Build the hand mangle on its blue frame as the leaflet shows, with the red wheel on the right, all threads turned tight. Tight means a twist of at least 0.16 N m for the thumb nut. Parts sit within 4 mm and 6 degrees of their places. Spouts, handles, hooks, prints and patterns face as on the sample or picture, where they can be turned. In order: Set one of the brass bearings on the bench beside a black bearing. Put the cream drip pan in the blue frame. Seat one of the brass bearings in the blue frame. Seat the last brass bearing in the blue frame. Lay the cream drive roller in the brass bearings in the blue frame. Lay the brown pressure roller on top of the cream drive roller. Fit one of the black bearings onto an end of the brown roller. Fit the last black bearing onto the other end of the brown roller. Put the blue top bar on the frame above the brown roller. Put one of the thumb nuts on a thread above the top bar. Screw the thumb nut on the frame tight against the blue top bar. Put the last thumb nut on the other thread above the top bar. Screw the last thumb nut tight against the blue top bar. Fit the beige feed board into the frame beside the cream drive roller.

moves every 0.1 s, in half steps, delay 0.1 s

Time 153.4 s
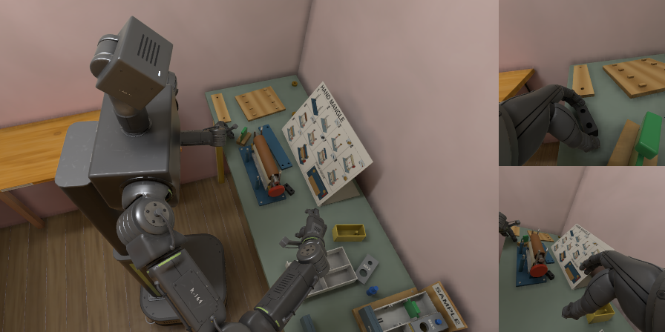C557 R546738351486590541548470582067t513500605i520579606m505579606r492534555l482533550e491693262 L483794488547583530554501416057t513495605i520425606m505426606r492466555l482467550e406735433

Lt500496500i500503500m500505500
Li500503500m500506500
Lt500496500i500503500m500506500
Lt500501500i500504500m500501500
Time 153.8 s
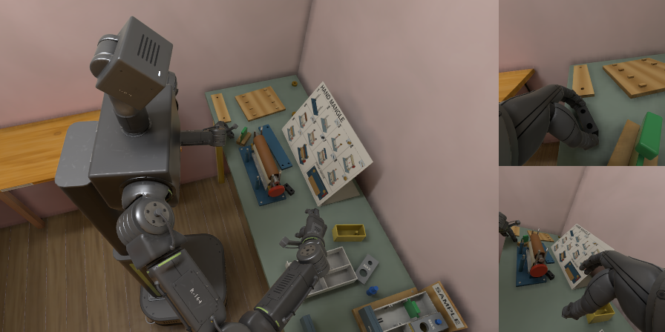C557 R546738351486590541548470582067t513500605i520579606m505579606r492534555l482533550e491693262 L483794488547583530554501416050t513492605i520428606m505431606r492466555l482467550e407735433

Li500504500m500500499
Li500504500
Li500505500
Li500505500
Lt500495500i499502500m500502500
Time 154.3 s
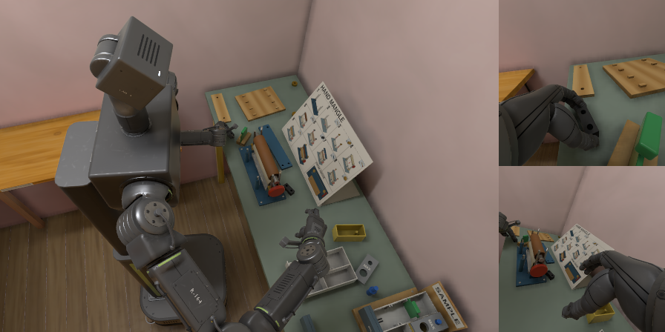C557 R546738351486590541548470582067t513500605i520579606m505579606r492534555l482533550e491693262 L483794488547583530554501416049t513494605i520433606m505432605r492466555l482467550e407735433

Lt501484499i499505499m500507499r500500498l500499498
Lt502475496i499510498m500511497l501500498
Lt502475496i499512498m500511497r500500497
Lt501475495i499514497m500513497l501500498
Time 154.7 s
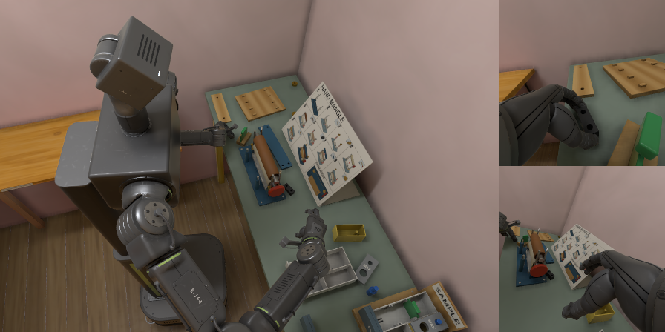C557 R546738351486590541548470582067t513500605i520579606m505579606r492534555l482533550e491693262 L483794488547583530554501416045t513492605i520434606m505434605r492466554l482467549e407735433

L498498501t501475495r500500498
L498492501r500500498l500500498
L498484501r500500498l500500498
L498474501500502500500
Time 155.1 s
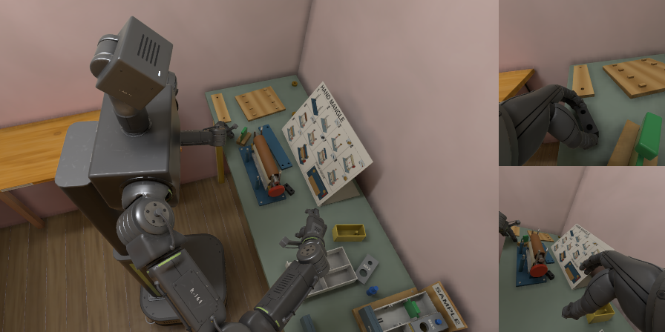C557 R546738351486590541548470582067t513500605i520579606m505579606r492534555l482533550e491693262 L483794488547583530554501416045t512492604i520435605m505434605r492466552l483467547e406735433

L499462498500506500500t502474495i499513498r500500498l500500498
L501450497500514500500
L505442496500522500500e467480525
L509440495499530498500r500499498l500499499e459472537
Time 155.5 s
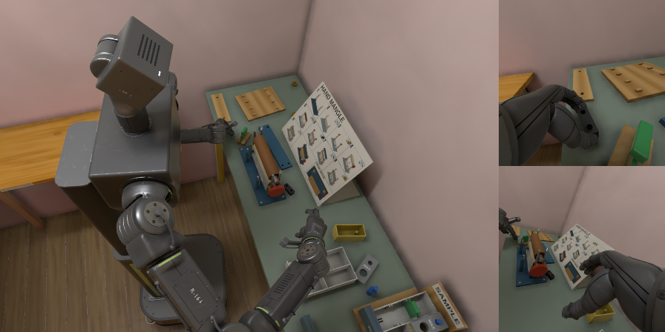C557 R546738351486590541548470582067t513500605i520579606m505579606r492534555l482533550e491693262 L483789488548583529551501414045t512491604i520434605m505434605r492466549l482467544e404734434

L511440494499538498500e456466547
L514442491500544500500e452460555
L515444490500550500500e455454562
L517446487500552500500e457448568
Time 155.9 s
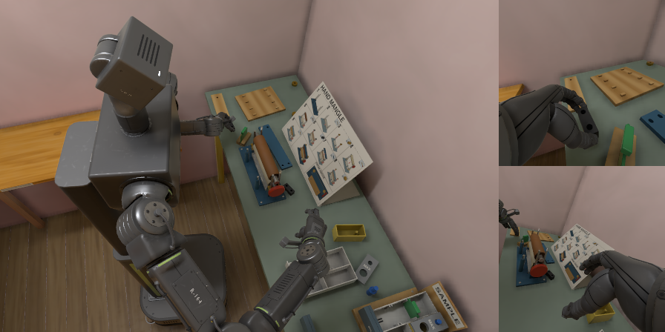C557 R546738351486590541548470582067t513500605i520579606m505579606r492534555l482533550e491693262 L485780487552583521537500407045t512491604i520434605m506434605r492466548l482466543e397729440

L517446487500552500500r499499499l500499499e461442573
L520450486499554498500e469440576
L524452484499554498500e477438579
L527456481499554498500e488438582
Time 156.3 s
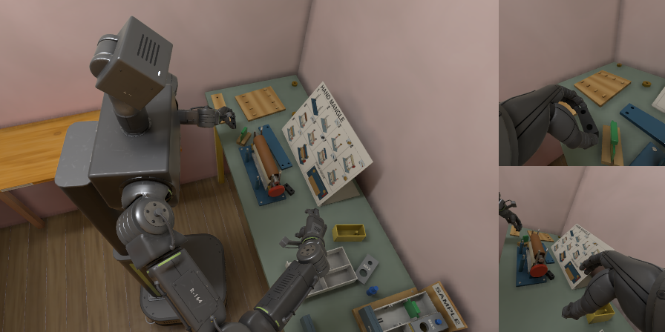C557 R546738351486590541548470582067t513500605i520579606m505579606r492534555l482533550e491693263 L488771484555583504506501400044t512491604i520434605m506434605r491465547l482465543e391721451

L530460478500552500500e497438582
L534464476500552500500
L535466474500552500500
L537466473500554500500
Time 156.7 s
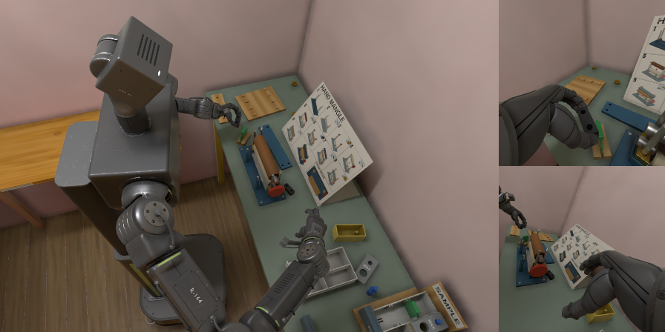C557 R546738351486590541548470582067t513500605i520579606m505579606r492534555l482533550e491693263 L493764480554583488477501403044t512491604i520434605m506434605r491465547l482465542e390711464

L537466473499554498500
L537466473499554498500t503474496r500499500
L539466472500552500500e549424584
L539464474500552500500e562418583
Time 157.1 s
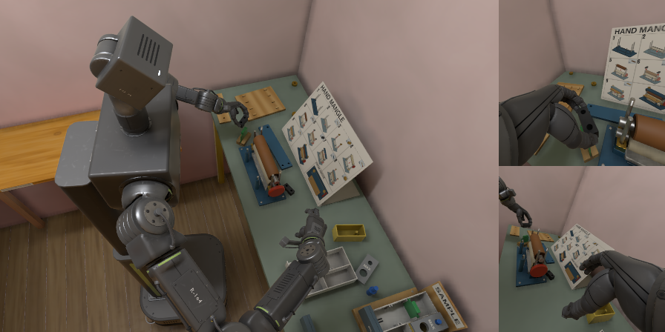C557 R546738351486590541548470582067t513500605i520579606m505579606r492534555l482533550e491693263 L499759476548583472449501414045t513491605i520434605m506434605r491465547l482465542e394701477

L539466472500552500500e563420575
L539464472500554500500e562428562
L537464473500554500500e565434552
L538462475500552500500e570432548
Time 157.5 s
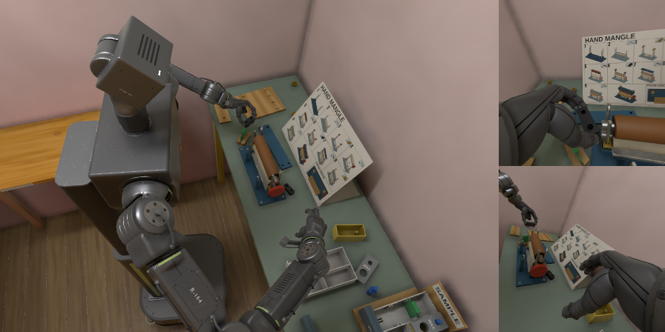C557 R546738351486590541548470582067t513500605i520579606m505579606r492534555l482533550e491693262 L505754471538583460427500432045t513492605i520434605m505435605r491464547l482465542e404689489

L538464475499550498500e577432544
L536470476499546498500e574440536
L532480477499540498500e566456526
L524488480500532500500e554472518
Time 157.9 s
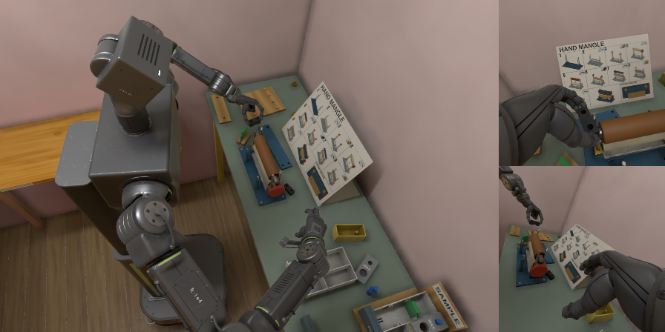C557 R546738351486590541548470582067t513500605i520579606m505579606r492534555l482533550e491693262 L510749467526583452412500452045t513492605i520434605m505435605r491464547l482465542e415678496

L517494487500524500500e541482512
L510500492e526490507
L504502494e519498504
Le509502501
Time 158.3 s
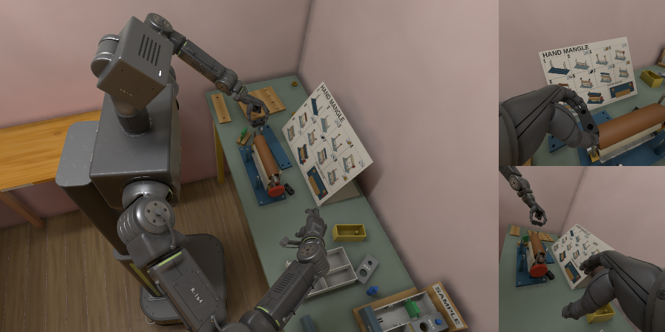C557 R546738351486590541548471582067t513500605i520579606m505579606r492534555l482533550e491693262 L514748464517583447405500469045t513492605i520434605m505435605r491464547l482465542e422675498

hold
hold
hold
hold
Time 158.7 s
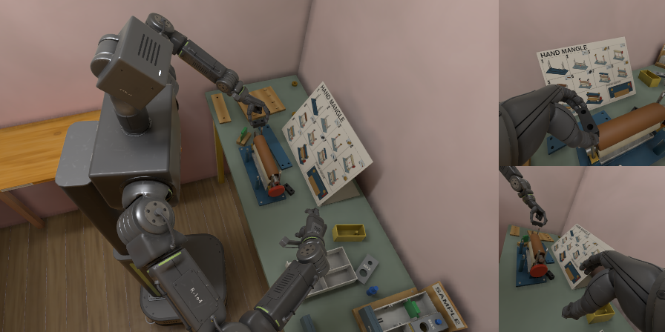C557 R546738351486590541548470582067t513500605i520579606m505579606r492534555l482533550e491693262 L515748464517583447405500470045t513492605i520434605m505435605r491464547l482465542e423675498

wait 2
L497500499500502500500
L497504499
L497508499502502499500e506506500
L499510498504502500500e506508500
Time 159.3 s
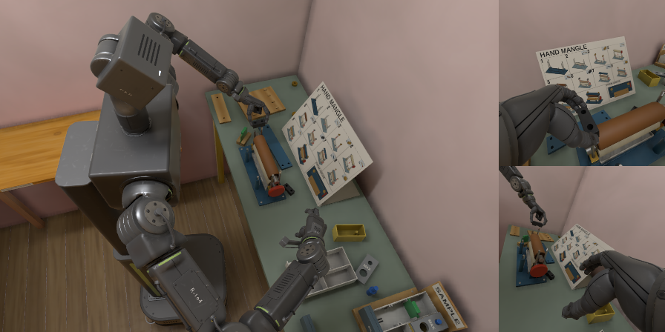C557 R546738351486590541548470582067t513500605i520579606m505579606r492534555l482533550e491693262 L515749464516583447404500471045t513492605i520434605m505435605r491464547l482465542e423675499

L499510498e504512499
L499512496503502501500e506510500
L497512497e506508500
L497512499e506508500
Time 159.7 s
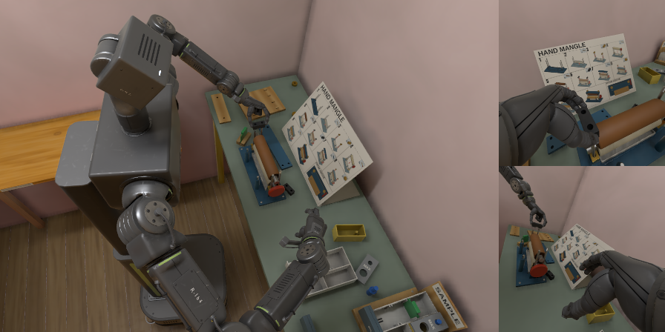C557 R546738351486590541548470582067t513500605i520579606m505579606r492534555l482533550e491693262 L515751464515584448404500472045t513492605i520434605m505435605r491464547l482465542e424676498

L497512499e504510499
L497512499t501474495e504510499
L497514499e508510499
L497514499e506508500
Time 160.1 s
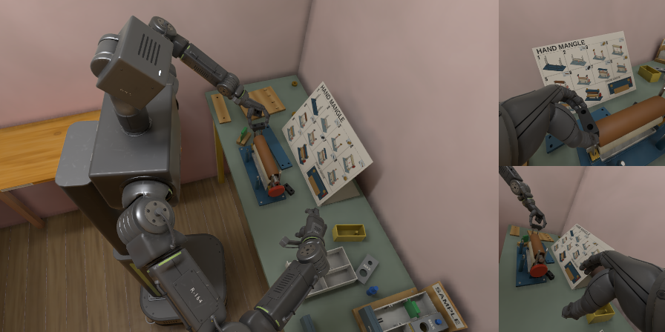C557 R546738351486590541548470582067t513500605i520579606m505579606r492534555l482533550e491693262 L515753464515584449404500472045t513491605i520434605m505434605r491464547l482465542e424678498

L499512498e506508500
L499512498e508510499
L497512499e504510499
L497512499e504510499
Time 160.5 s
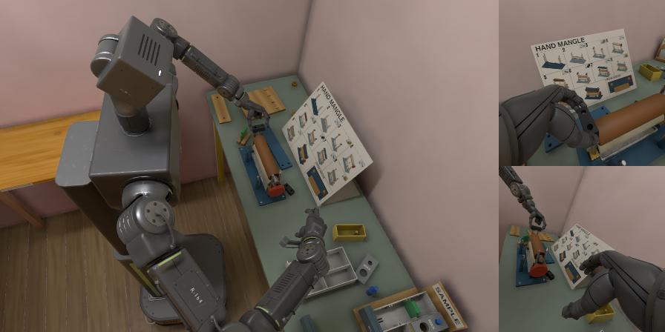C557 R546738351486590541548470582067t513500605i520579606m505579606r492534555l482533550e491693262 L515755464515584449404500472044t513491605i520434605m506434605r491464547l482465542e425679498

L496512500e504510499
L496512501e504508499
L496514501e504508499
L498512501e504508499
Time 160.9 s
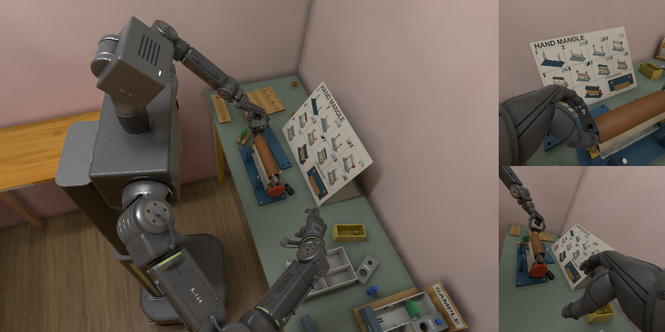C557 R546738351486590541548470582067t513500605i520579606m505579606r492534555l482533550e491693262 L515758464515584449404500472044t513491605i520434605m506434605r491464547l482465542e425681498

L497512499e501512497
L497512499
L497514499
L497514499
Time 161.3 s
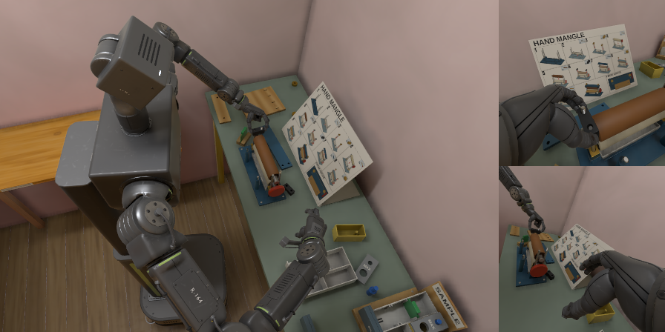C557 R546738351486590541548470582067t513500605i520579606m505579606r492534555l482533550e491693262 L515760464515584449404500472044t513491605i520434605m506434605r491464547l482465542e426683497

L497512499
L497512499
L497512497
L497510499
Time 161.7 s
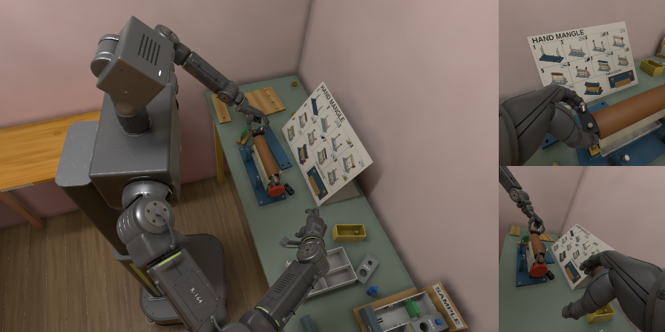C557 R546738351486590541548470582067t513500605i520579606m505579606r492534555l482533550e491693262 L515762464515584449404500472044t513491605i520434605m506434605r491464547l482465542e426685497

L497508499
hold
hold
hold
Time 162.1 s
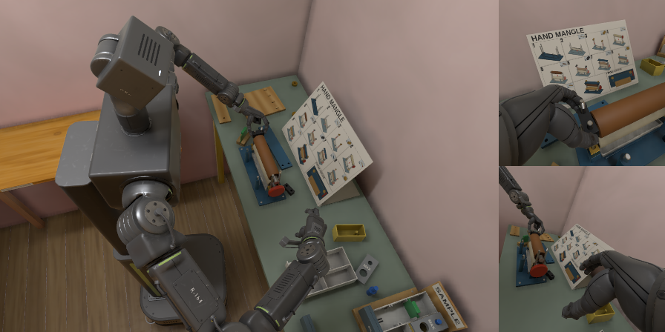C557 R546738351486590541548470582067t513500605i520579606m505579606r492534555l482533550e491693262 L515764464515584449404500472044t513491605i520434605m506434605r491464547l482465542e426686497

hold
Le497508497
Le483524489
Le471546479
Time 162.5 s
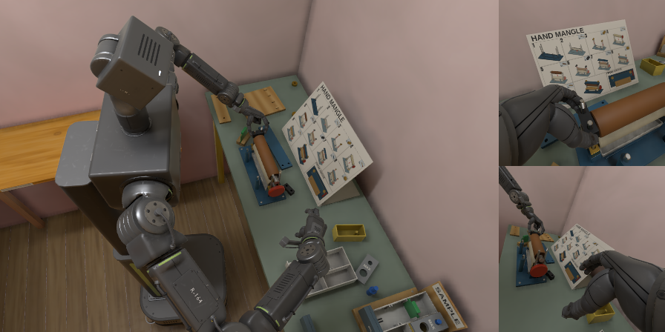C557 R546738351486590541548470582067t513500605i520579606m505579606r492534555l482533550e491693262 L515764464515584449404500472045t513491605i520434605m506434605r491464547l482465542e426686497

L497500499e455568466
Le447588452
Le445604433
Le449616417
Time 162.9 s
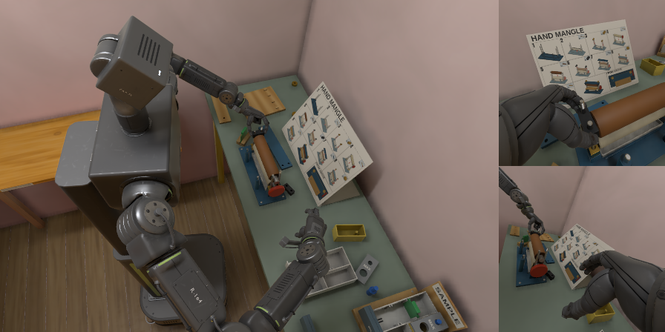C557 R546738351486590541548470582067t513500605i520579606m505579606r492534555l482533550e491693262 L515764464515584449404500472045t513491605i520434605m506434605r491464547l482465542e420695492

Le460622402
Le475606407
hold
hold
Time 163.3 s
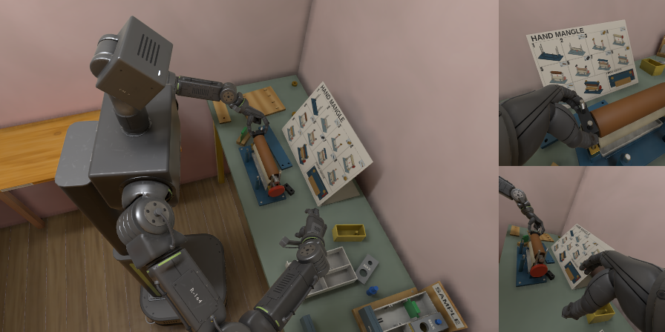C557 R546738351486590541548470582067t513500605i520579606m505579606r492534555l482533550e491693262 L515764464515584448404500472045t513491605i520434605m506434605r491464547l482465542e412713479

hold
hold
hold
Lt501478496i499511498m499511497
Lt500491499i500505500m500505499
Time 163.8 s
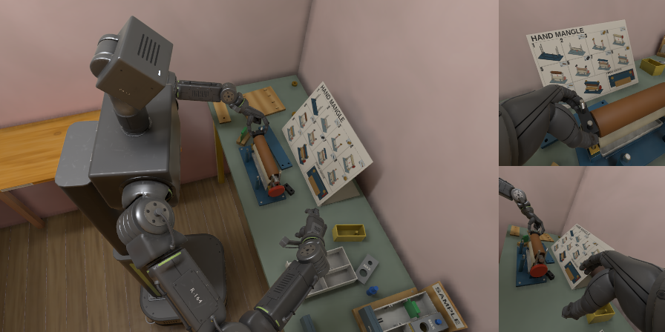C557 R546738351486590541548470582067t513500605i520579606m505579606r492534555l482533550e491693262 L515764464515584448404500472045t513491605i520434605m506434605r491464547l482465542e412717475

Lt500501500i500499500m500499500
Lt500501500
Lt500501500i500498500m500498500
Lt500501500i500498500m500498500
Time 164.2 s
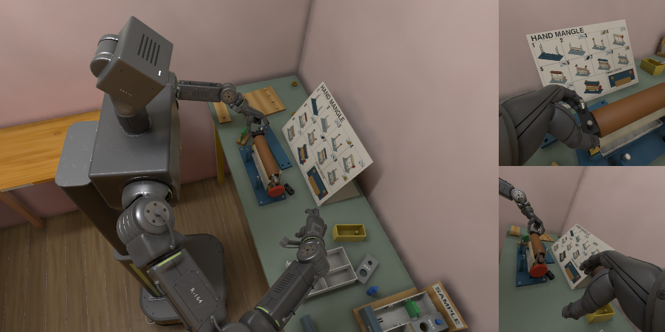C557 R546738351486590541548470582067t513500605i520579606m505579606r492534555l482533550e491693262 L515764464515584448404500472048t513494605i521433605m506433605r491464547l482465542e412717475

Lt500504500i500495500m500495500
Lt500508500i500490500m500490500r500500501l500501501
Lt500506500i499490500m500490500r500502505l500502504
Lr500501504l500501503
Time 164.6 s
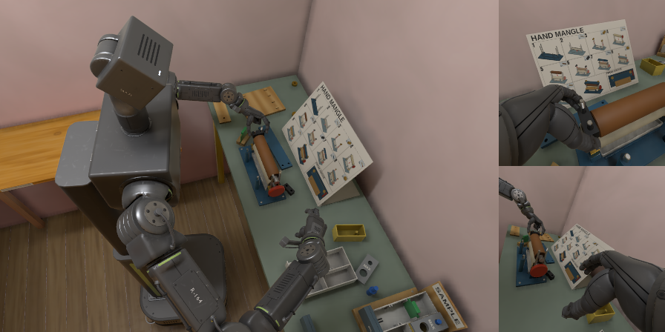C557 R546738351486590541548470582067t513500605i520579606m505579606r492534555l482533550e491693262 L515764464515584448404500472061t513499605i521426606m506426605r491464547l482466543e412717475

Lt499500500r500502506l501501505
L496494501
L496488506r500501504l501500503
L498480505500502500500
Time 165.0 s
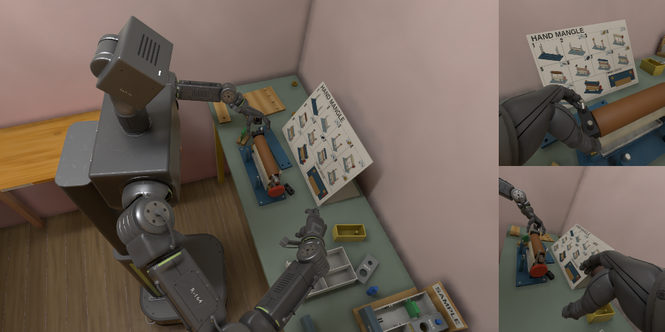C557 R546738351486590541548470582067t513500605i520579606m505579606r492534555l482533550e491693262 L515764464515584448404500472067t513501605i520421606m506421605r492466553l482467548e412717475

L501472502502506499500l500500502
L511464489502512499500
L522460474503520501500
L537460452503528501500
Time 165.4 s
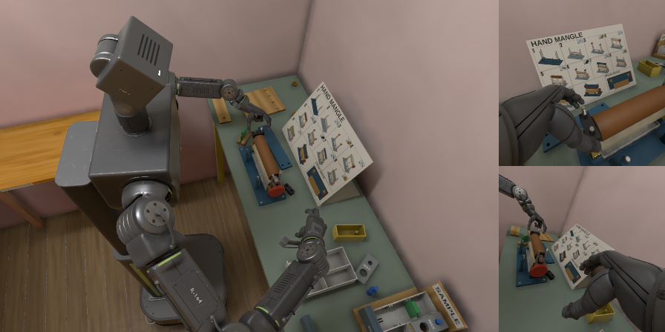C557 R546738351486590541548470582067t513500605i520579606m505579606r492534555l482533550e491693262 L516760464513585449403500476067t512500605i520421606m506421605r492467555l482467550e412715477

L552462429504536500500
L563468407504542500500e594516511
L569472395504548500500
L574472384504550499500
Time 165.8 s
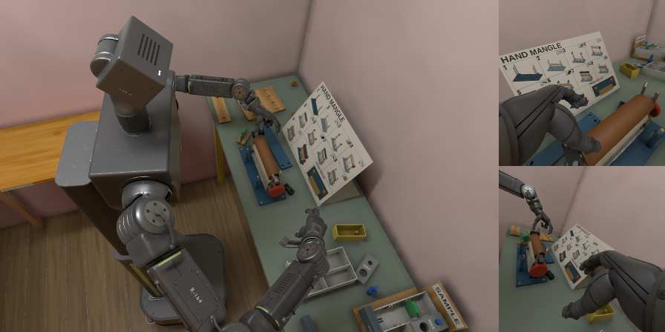C557 R546738351486590541548471582067t513500605i520579606m505579606r492534555l482533550e491693262 L524754452502586449400500495067t512500605i520421606m506421605r492467555l482467550e423715480

L576472379506552498500
L576476379506552498500
L575480382506552498500
L569492390505552496500
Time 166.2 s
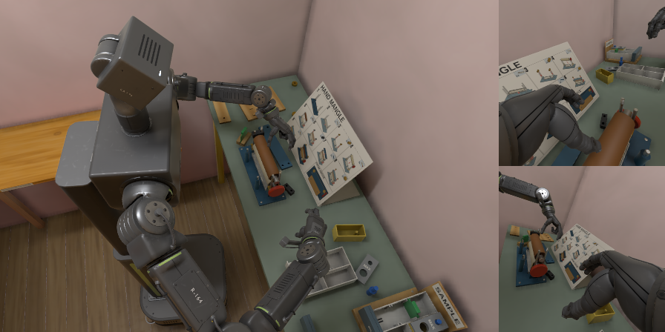C557 R546738351486590541548471582067t513500605i520579606m505579606r492534555l482533550e491693262 L535751434488587453403500523067t512500605i520421606m506421605r492467555l482467550e442719478

L561510402505552496500
L548538419505552496500
L536562437505552496500
L524590457505550496500
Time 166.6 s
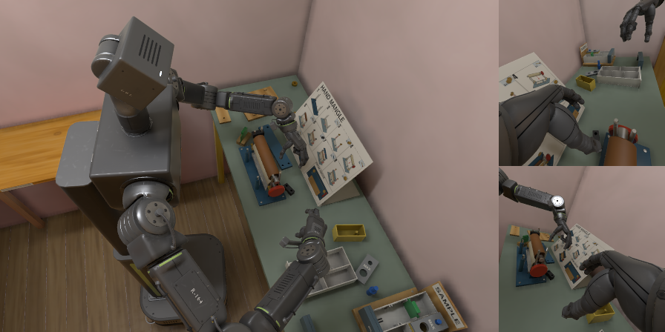C557 R547738351486590541548470582067t513500605i520579606m505579606r492534555l482533550e491693262 L545754419477589460413500550067t512500605i520421606m506421605r492467555l482467550e462722469

L515610473505548496500
L507618485505542496500
L503618490503536497500
L500604494503528497500
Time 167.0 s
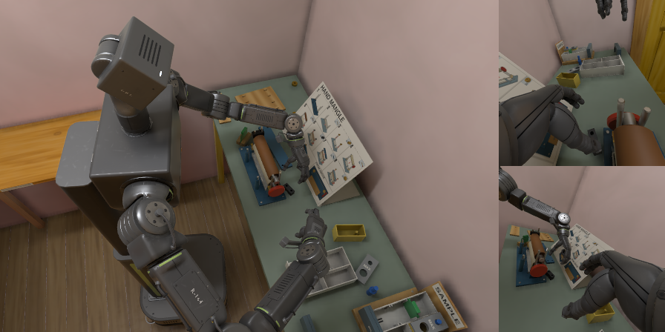C557 R546738351486590541548470582067t513500605i520579606m505579606r492534555l482533550e491693262 L547771415469590469429500570067t512500605i520421606m506421605r492467555l482467550e472723459

L499586496503522497500
L497562497
L497542499
L496524501
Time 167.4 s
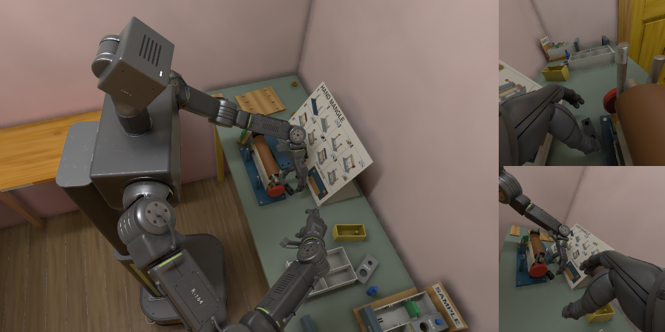C557 R547738351486590541548470582067t513500605i520579606m505579606r492534555l482533550e491693262 L548785414466590473438500578067t512500605i520421606m506421605r492467555l482467550e479723451

hold
hold
L498500501
hold
hold
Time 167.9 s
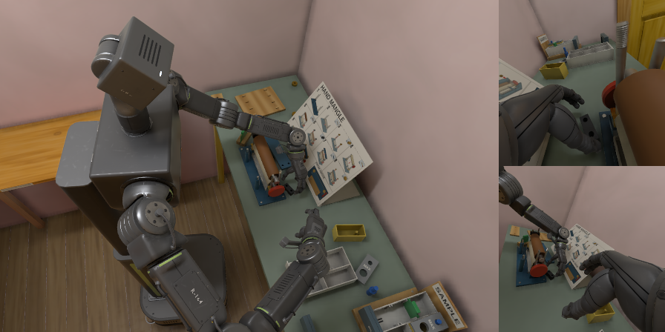C557 R546738351486590541548470582067t513500605i520579606m505579606r492534555l482533550e491693262 L547787414466590474438500578067t512500605i520421606m506421605r492467555l482467550e480723449

L498504501t500499500i500501500m500502500
L498512501i500501500m500501500
L497524503t501490501i500504501m500505500r500500499l500500499
L497532503t500499500i501500500m500501500r500499500l501500500
L496532501t500491500i500504500m500505500r500500499l500500499
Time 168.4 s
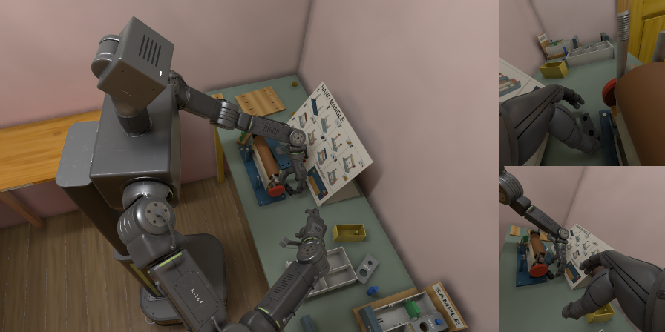C557 R546738351486590541548470582067t513500605i520579606m505579606r492534555l482533550e491693262 L548789415466590474438500578063t513498605i520422606m506423605r492467555l482467550e481722448

L496526501t500502499i500499499m499500500r500500501l501500500
L498516501501500497500t500499500i499500500m500502500
Lt500504500i500499500m500498500
Li500501500
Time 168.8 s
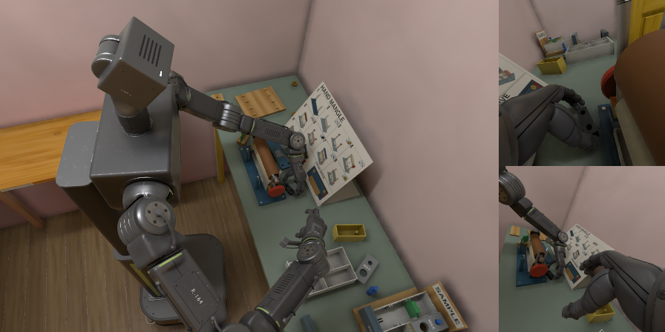C557 R547738351486590541548470582067t513500605i520579606m505579606r492534555l482533550e491693262 L548794415467590473438500578057t513495605i520424605m505426605r492466555l483467550e484722445

L496500501
hold
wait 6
Lt500498500i500504500m500505500
hold
